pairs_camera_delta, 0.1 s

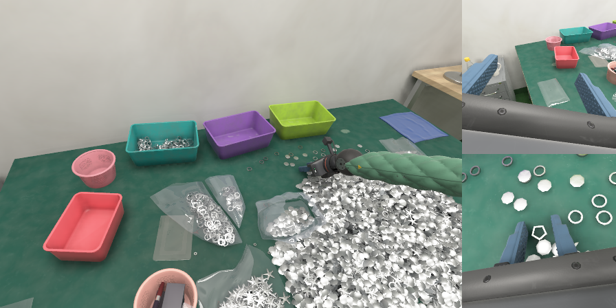R 298 52 997, -41 12 90, 84 -34 43, 34. L -542 355 81, -5 -56 83, 94 24 22, 110. Camera 1453, 4 -75 -66

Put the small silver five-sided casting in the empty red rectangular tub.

R: position x=+0 y=+0 z=-2 rotation rx=+0.2 ry=-4.9 rz=-4.3 | L: position x=+0 y=+0 z=-1 rotation rx=+0.1 ry=-0.1 rz=+0.0
